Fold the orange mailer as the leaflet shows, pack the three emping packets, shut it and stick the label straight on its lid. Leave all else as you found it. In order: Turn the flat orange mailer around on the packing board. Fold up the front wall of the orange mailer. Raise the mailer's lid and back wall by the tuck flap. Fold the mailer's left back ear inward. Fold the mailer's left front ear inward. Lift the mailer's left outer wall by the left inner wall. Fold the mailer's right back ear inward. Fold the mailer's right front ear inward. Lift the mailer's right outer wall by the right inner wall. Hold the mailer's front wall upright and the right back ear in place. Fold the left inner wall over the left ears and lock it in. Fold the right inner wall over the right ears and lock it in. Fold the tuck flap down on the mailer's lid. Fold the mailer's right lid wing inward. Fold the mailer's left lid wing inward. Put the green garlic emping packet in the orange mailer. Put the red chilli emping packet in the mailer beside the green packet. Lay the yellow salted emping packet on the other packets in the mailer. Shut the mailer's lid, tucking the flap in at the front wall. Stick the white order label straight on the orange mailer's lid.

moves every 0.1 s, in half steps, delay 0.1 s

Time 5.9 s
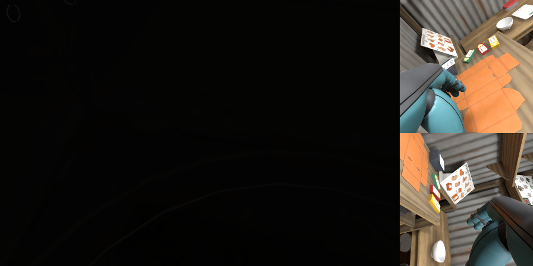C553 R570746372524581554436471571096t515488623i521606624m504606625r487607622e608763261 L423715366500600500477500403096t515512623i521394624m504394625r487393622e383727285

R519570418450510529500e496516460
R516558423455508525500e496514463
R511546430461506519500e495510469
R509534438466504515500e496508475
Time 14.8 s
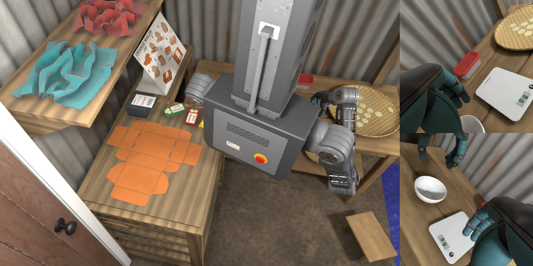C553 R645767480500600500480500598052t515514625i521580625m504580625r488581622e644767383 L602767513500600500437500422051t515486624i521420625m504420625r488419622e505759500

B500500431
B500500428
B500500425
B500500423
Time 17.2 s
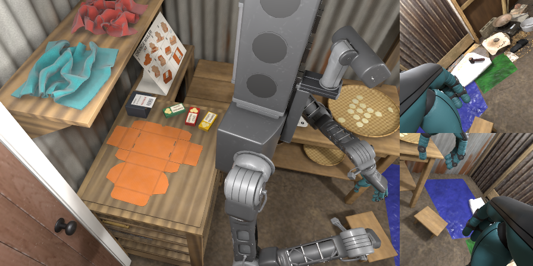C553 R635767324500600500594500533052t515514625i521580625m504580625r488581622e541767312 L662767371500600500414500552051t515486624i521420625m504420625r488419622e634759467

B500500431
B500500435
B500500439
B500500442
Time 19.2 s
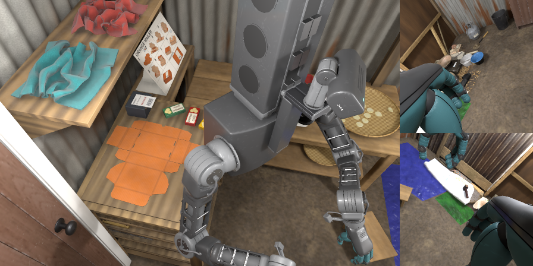C553 R581767293500600500598500480052t515514625i521580625m504580625r488581622e492767331 L628767319500600500453500588051t515486624i521420625m504420625r488419622e654759414

B500500477
B500500472
B500500467
B500500463
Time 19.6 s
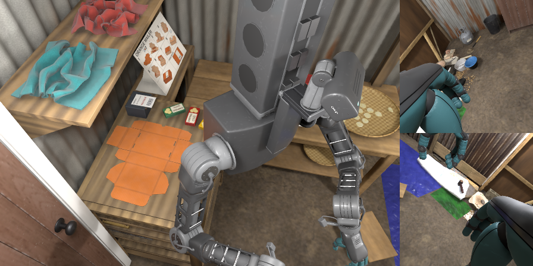C553 R572767291500600500596500473052t515514625i521580625m504580625r488581622e486767336 L621767313500600500460500592051t515486624i521420625m504420625r488419622e654759406

B500500459
B500500454
B500500450
B500500446
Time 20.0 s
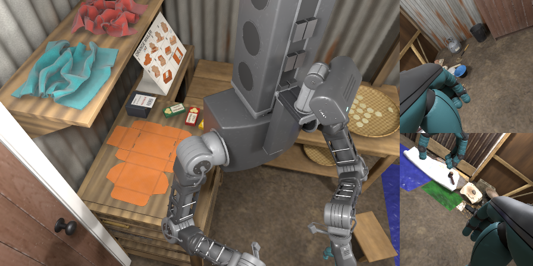C553 R556767289500600500592500460052t515514625i521580625m504580625r488581622e477767345 L608767305500600500472500596051t515486624i521420625m504420625r488419622e653759392

B500500442
B500500438
B500500434
B500500431
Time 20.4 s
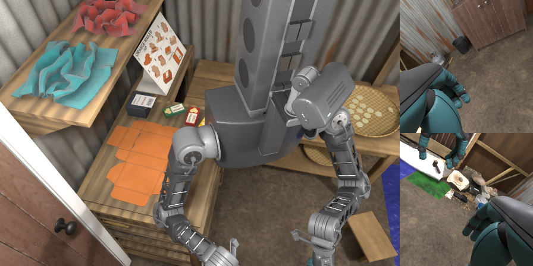C553 R535767290500600500583500444052t515514625i521580625m504580625r488581622e467767360 L589767296500600500490500599051t515486624i521420625m504420625r488419622e648759374

B500500428
B500500426
B500500423
B500500420
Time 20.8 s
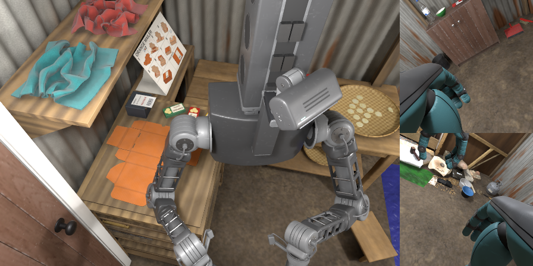C553 R510767296500600500569500428052t515514625i521580625m504580625r488581622e459767379 L563767291500600500512500599051t515486624i521420625m504420625r488419622e639759354

B500500418
B500500417
B500500415
B500500413
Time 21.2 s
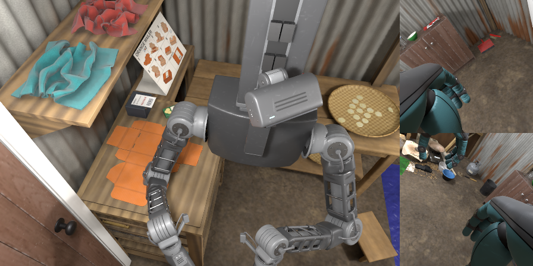C553 R484767309500600500549500413052t515514625i521580625m504580625r488581622e455767402 L535767291500600500536500593051t515486624i521420625m504420625r488419622e623759334

B500500412
B500500412
B500500411
B500500411
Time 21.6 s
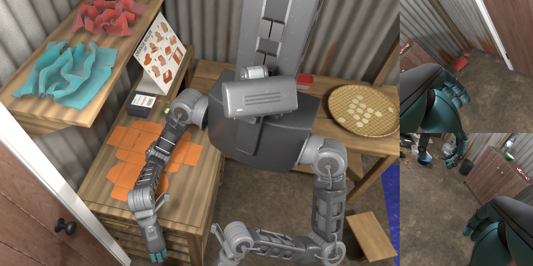C553 R461767330500600500525500403052t515514625i521580625m504580625r488581622e457767427 L505767299500600500559500581051t515486624i521420625m504420625r488419622e601759318

B500500411
B500500411
B500500411
B500500413
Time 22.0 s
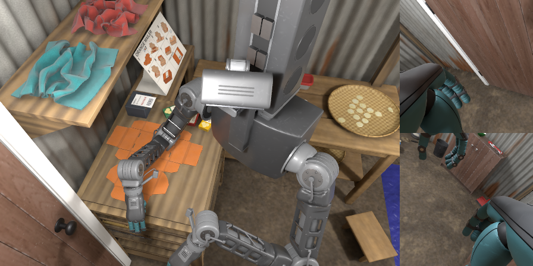C553 R445767353500600500502500400052t515514625i521580625m504580625r488581622e463767445 L481767313500600500576500565051t515486624i521420625m504420625r488419622e583759309

B500500414
B500500415
B500500417
B500500419
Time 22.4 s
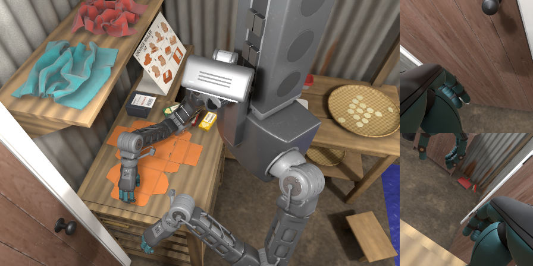C553 R434767385500600500474500403052t515514625i521580625m504580625r488581622e479767471 L458767336500600500591500541051t515486624i521420625m504420625r488419622e550759304

B500500421
B500500423
B500500426
B500500429
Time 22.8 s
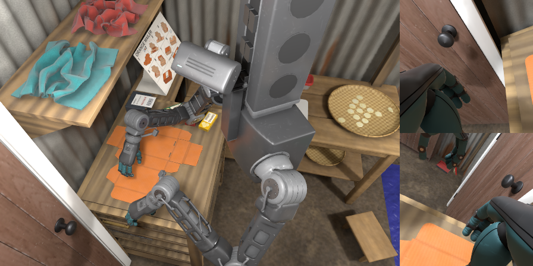C553 R432767412500600500453500412052t515514625i521580625m504580625r488581622e495767486 L444767359500600500598500520051t515486624i521420625m504420625r488419622e527759307

B500500432
B500500435
B500500439
B500500443
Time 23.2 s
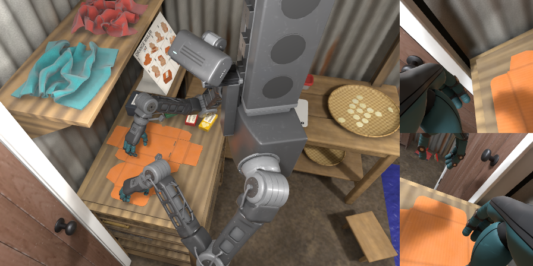C553 R435767434500600500437500423052t515514625i521580625m504580625r488581622e511767495 L436767380500600500600500500051t515486624i521420625m504420625r488419622e508759314

B500500447
B500500451
B500500455
B500500459
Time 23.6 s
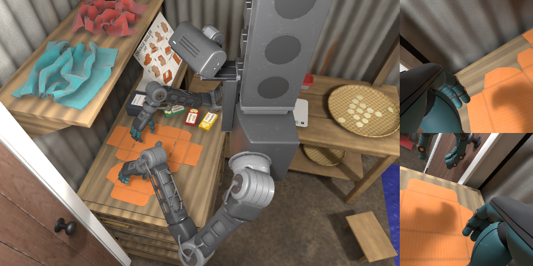C553 R440767451500600500426500433052t515514625i521580625m504580625r488581622e525767500 L434767398500600500599500486051t515486624i521420625m504420625r488419622e495759321

B500500464
B500500469
B500500473
B500500478
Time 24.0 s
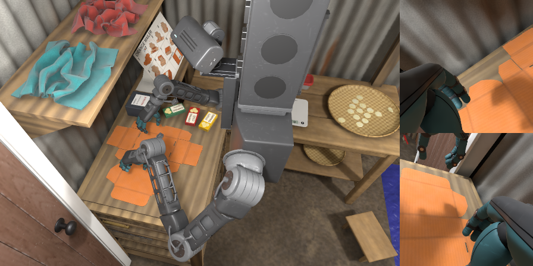C553 R445767461500600500420500440052t515514625i521580625m504580625r488581622e534767502 L433767409500600500597500476051t515486624i521420625m504420625r488419622e487759327

B500500483
B500500488
B500500493
hold
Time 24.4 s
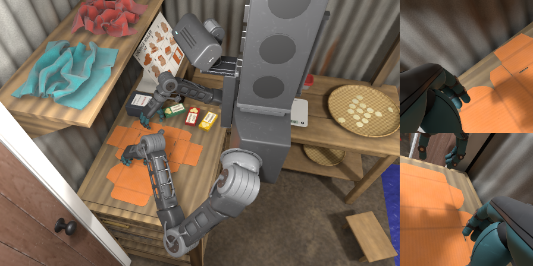C553 R447767465500600500417500444052t515514625i521580625m504580625r488581622e537767503 L434767413500600500596500473051t515486624i521420625m504420625r488419622e484759329

hold
R489530519500478500500 L497530524
R477560538500454500500 L492562549
R469582556500438500500 L492584568
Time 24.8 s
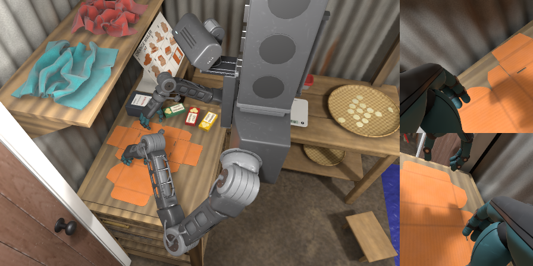C553 R445773469500600500428501431052t515514625i521580625m504580625r488581622e537766506 L433773418500600500596500472051t515486624i521420625m504420625r488419622e484760332

R466588557499432502500 L491590569500502500500
R468584553499434502500e458478519 L491586567
R472574546499444502500 L491576558
R483558525499466502500 L496560535
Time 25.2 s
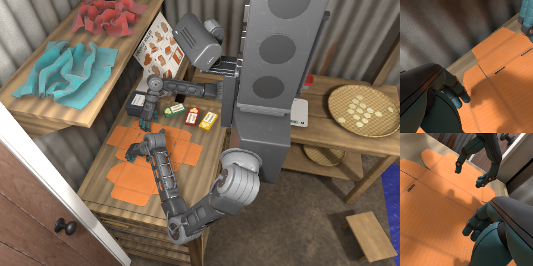C553 R439791480500600499466500406052t515514625i521580625m504580625r488581622e530761511 L431791432501600499596499472051t515486624i521420625m504420625r488419622e486763342

R494546510 L500548512
R500536500 L501536498
R499528497 L498528499
R500522500 L500522500
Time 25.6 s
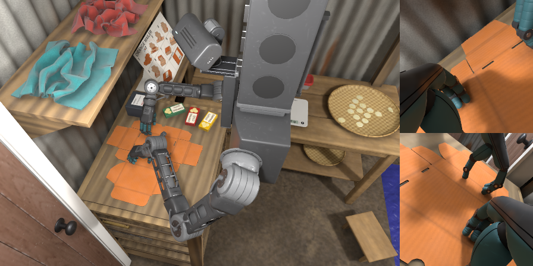C553 R438797481500600499471499404052t516513625i521580625m504580625r488581622e529761510 L431798434500600500596500471051t514486624i521421625m504420625r488419622e488764343

R503528499t498500500 L504528498t501499501
R507530500 L505530496m500499501
Rt496501500 Lt503496501i501497501
Rt495502500 Li501496501
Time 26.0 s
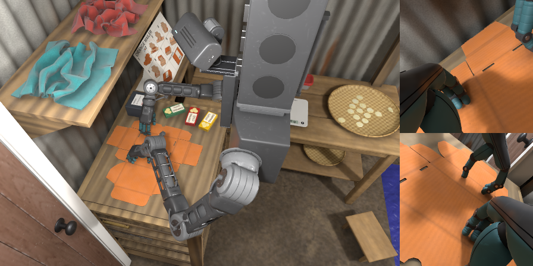C553 R437798481499600500471500404053t518512624i522580625m504580625r488581622e529761510 L430798434500600501596500471053t513491624i521423625m504422625r488419622e488764343

Rt494502500m500500501 Lt504494501i501495501m500497501
R509528501i499501501 L510528492t504493501i501494501
R512522500t493503500 L510520492t504493501i501493501e502500489
R519514495 L511514490499502502500t504493500m500497501e499498486
R536514482501512498500t493503500 L509512482499512502500t504493500i501494500
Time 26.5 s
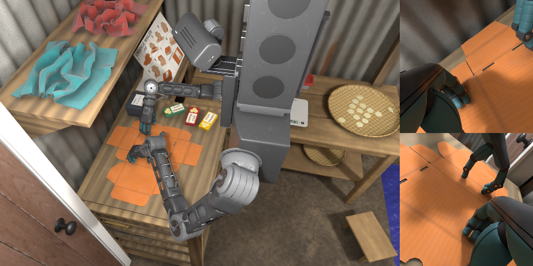C553 R437798481499600500471500404052t517513624i520580625m504581625r488581622e529761510 L430797434500600500596500471053t514488625i521421626m504419625r488419622e488764343

R554514467501526498500t495502500 L505512475500526500500
R564514459499532497500 L503512472497532501500t500497499i500497499
R563514456499534497500t501500500m500501500 L501512470497534501500t496496500i499503500m499503500
R562516458501534498500t504500501 L504512474498534499500t496495499i499506500m499505499
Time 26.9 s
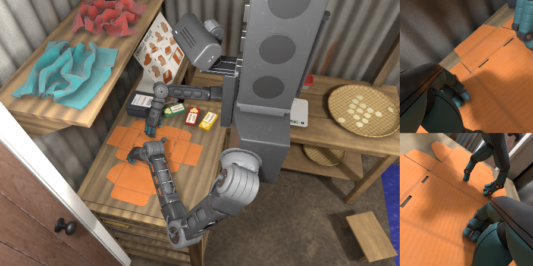C553 R448797475499600500451499413050t508515624i520580626m504580625r488581622e544765508 L430797430500600500587501451050t519481624i522415625m505418625r488419622e486761333

R562516455501534498500t506500501e578518470 L504512477498534499500t496497500
R562516455500534496500t508500501i502501500e575518463 L504512481500534500500t496502500m500502500
R559516456500532496500t509500501e571514463 L506510482500532500500t497505501
R541516471499520497500t510500501 L505510487498520499500t496507501
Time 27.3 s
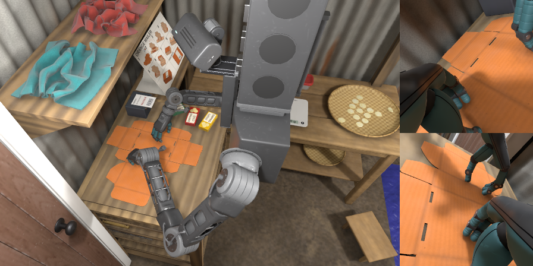C553 R458797467499600501431500427052t510514624i520581625m504581625r488581622e559769502 L431797427500600501573501432041t519477624i521420626m504421625r488419622e484758326

R523516486t510500500 Lm500499500
Rt511500500i501500500 Lt497508501
Rt511500500
R510512494t509500500i501499500 L504508493
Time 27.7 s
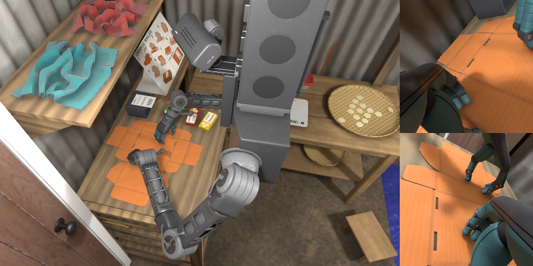C553 R460797466499600500429499429053t515514624i521581625m504581625r488581622e561769501 L431797427500600501571500430043t518478624i521421625m504421625r488419622e483757326

R510494494m501499500 L504490493
R505476496499504497500 L508472486
R477472512499524497500t497500500i500499500 L521468457498500499500t498505500i500499500m500499500
R449480528500546496500t494500500i499500500 L536480419495500497500t499503500
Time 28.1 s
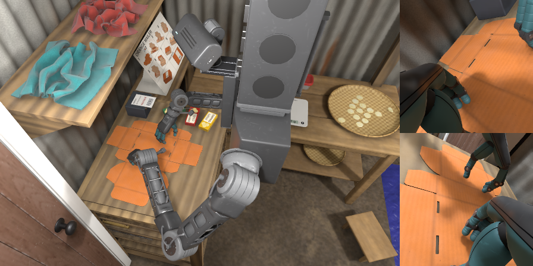C553 R459794466500600500425500434052t521513624i522580625m505580625r488581622e559769501 L433793423501600500571500430049t516485625i521421625m504420625r488419622e483756322

R438492533500558493500t494500500i499500500m499500500 L550492392494500494500
R433492535502560492500e449514456 L553492392494500494500
R432492536501560494500e443512455 L553490392494498494500
R433492535501562494500 L552490389493498491500
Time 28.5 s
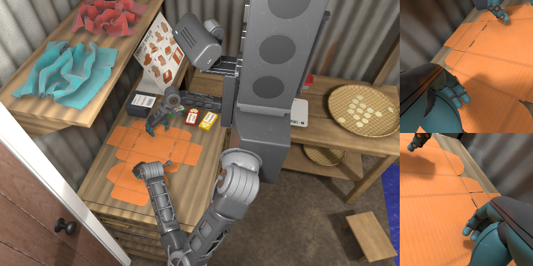C553 R446792473506600499404505471052t516514624i521580625m504580625r488581622e549772493 L444791400504600496571494430052t515487625i521420625m504420625r488419622e492749301

R435492536502562492500e435500480 L552492389493498491500
R432490536502562492500e430492496 L550492392494500494500
R434490537503560495500e429484506 L547494405494500494500
R435492536503558495500e430480505 L539494419494498494500
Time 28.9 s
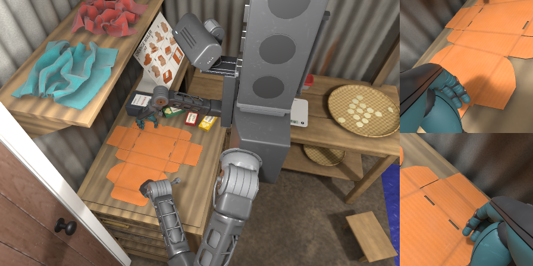C553 R432790481511599496402511516052t515514624i521580625m504580625r488581622e534771490 L455789378508599492571488431052t515487625i521420625m504420625r488419622e502731281

R443492533501554494500e433478502 L522496451
R451492527500546496500e441478509 L507500484499500497500
R471496518501528498500e465484512
L499500502
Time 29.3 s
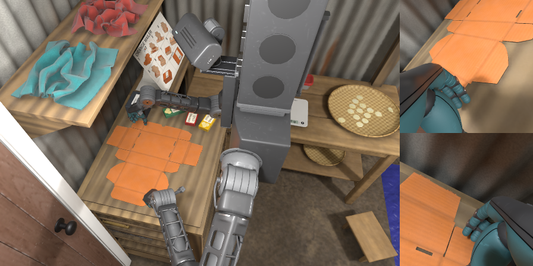C553 R422789486512599493412514545052t515514624i521580625m504580625r488581622e524767491 L458788371510599490572486431052t515487625i521420625m504420625r488419622e505722276

hold
hold
Li500499500
Lt516493500i501490500m500496501r500499500
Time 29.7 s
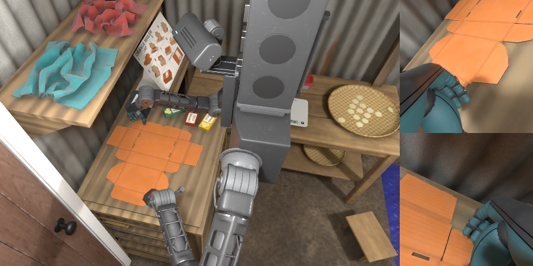C553 R422789486512599493412514546052t515514624i521580625m504580625r488581622e523766492 L458788371510599490571486431052t515487625i521420625m504420625r488419622e505723276

Lt542471493i502471495m500480502r499489500
Lt552448477i504452483m500457497r498467497
Lt534434461i505452475m501441482r496449485
Lt501437456i503472482m501456480r496455480
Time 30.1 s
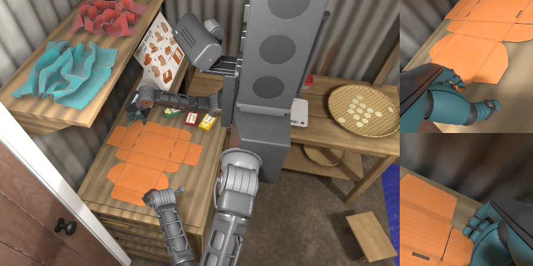C553 R422789486512599493412514546052t515514624i521580625m504580625r488581622e523766492 L458788371510599490571486432052t567449611i524379615m504385626r486395621e505723276

Lt486459470i501489491m501479486r498476485
Lt489484489i501494494m500491491r499490491
Lt494498501i501500500m500503503
Lt495508511i502511510m500545520r501524515
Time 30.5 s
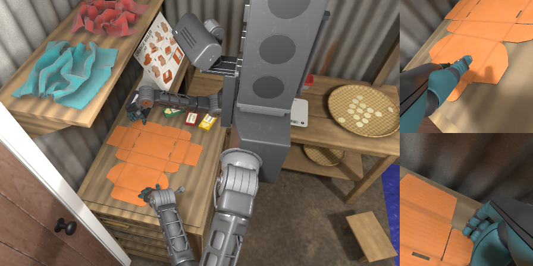C553 R422789486512599493412514546052t515514624i521580625m504580625r488581622e523766492 L458788371510599490571486431029t560399576i527358600m505352607r483359601e505723276

Lt488514516i502524518m500595502r505579513
Lt479519515i502525517m501596454r507600473
Lt480515509m501555438r505568444
Lt487508503i500510505r502522448
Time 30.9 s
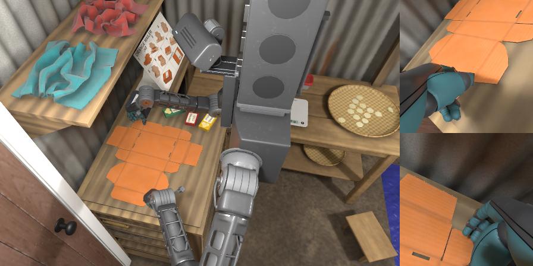C553 R422789486512599493412514546052t515514624i521580625m504580625r488581622e523766492 L458788371510599490571486432000t539417594i529385620m505460577r490462582e505723276

Lt494503499m500500488
Lt498502500m500500497
Lt499502501
Rt515508501i501511500m500505501r500501500 Lt500502501
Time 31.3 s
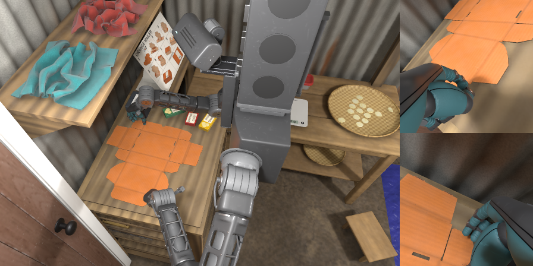C553 R422789486512599493412514546052t515514624i521580625m504580625r488581622e523766492 L458788371510599490571486431000t533421594i529390622m505460564r490462559e505723276

Rt541527494i502529495m500520502r499511500
Rt552550478i504547484m500543497r498532497
Rt536564461i504547475m501559482r496551485
Rt495566455i503528482m501544481r496545480
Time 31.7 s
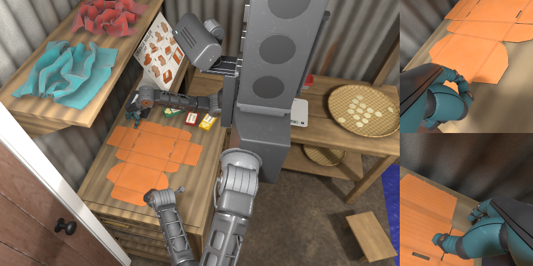C553 R422789486512599493412514546051t572561604i525629611m504626622r485615618e523766492 L458788371510599490571486431000t533422594i529390622m505460564r490462559e505723276

Rt484543469i502511490r498524485
Rt491517486i501505494m500509492r499510491
Rt498502499i501500500m500498502
Rt497492510i502493507m500450519r501478514
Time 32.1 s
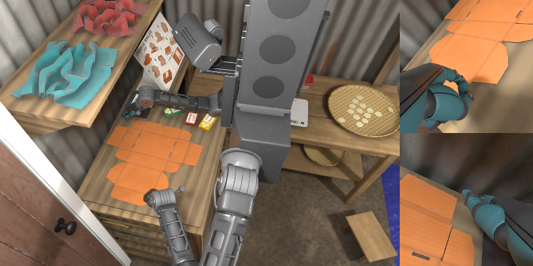C553 R422789486512599493412514546028t559602575i527641599m504649607r483642601e523766492 L458788371510599490571486431000t533422594i529390622m505460564r490462559e505723276

Rt489485517i502478517m501402499r505422514
Rt480480516i502475517m501406456r507400474
Rt480485509i501481511m500448442r505430440
Rt487491505i500490505
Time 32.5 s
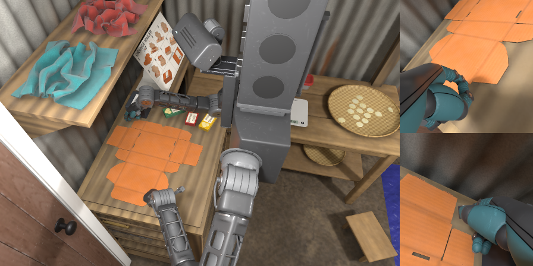C553 R422789486512599493412514546000t542585593i529618617m505543590r489545597e523766492 L458788371510599490571486431000t533422594i529390622m505460564r490462559e505723276

Rt493497500i500495503
Rt498498501m500500494r500501494
R500502500t499498500m500501495 L500504500
R498520499r500500499 L502522497
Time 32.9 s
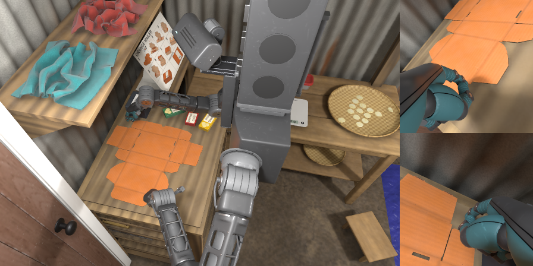C553 R422789486512599493412514546000t533579595i529611621m506539566r490538559e523766492 L458788371510599490571486431000t533422594i529390622m505460564r490462559e505723276

R498540499t500499499 L501538494
R499542497 L500540496
R499532497 L498530499
R502522497 L497522501
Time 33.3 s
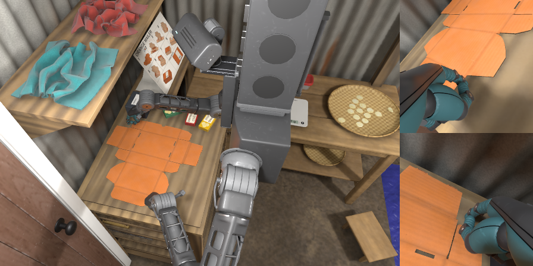C553 R421796486512599493412514546000t533578594i529610622m506540564r490538558e524767491 L458796371510599490571486431000t533422594i529390622m505460564r490462559e506725277

R504516498 L496516502
Ri500501499
R503508499501500498500
Ri500499500 Li500497499
